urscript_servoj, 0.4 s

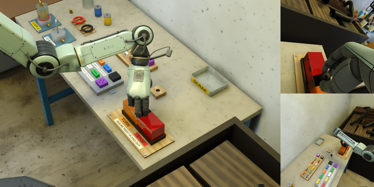R joints 20 29 70 -36 -113 105, 548 -297 100, 0 0 -100, -71 -70 0, 20, tips 19 36 148, 30 76 150, 8 76 149, -13 52 67. Torso joints 732. Base. Camera -86 -1099 1182, 44 56 -70, 79 -61 0
servoj([0.3484, 0.5144, 1.2196, -0.6304, -1.9641, 1.8399])
rq_move(210)
set_thumb([0.019, 0.036, 0.148])
set_index([0.030, 0.076, 0.150])
set_middle([0.008, 0.076, 0.149])
set_ring([-0.013, 0.052, 0.067])
set_torso([0.732])
set_base([0.000, 0.000, 0.0000])

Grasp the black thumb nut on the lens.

servoj([0.3473, 0.5070, 1.2343, -0.6360, -1.9563, 1.8109])
rq_move(205)
set_thumb([0.019, 0.035, 0.148])
set_index([0.030, 0.077, 0.150])
set_middle([0.008, 0.077, 0.149])
set_base([0.000, 0.000, -0.0003])
